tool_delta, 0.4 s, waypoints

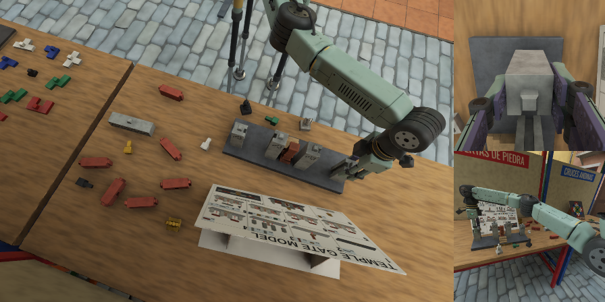R 389 645 209, 0 100 0, -34 0 -94, 39. Base. Camera 761, 4 93 36, 100 -5 0

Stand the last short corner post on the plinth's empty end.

R500500505500500500490 B500500500
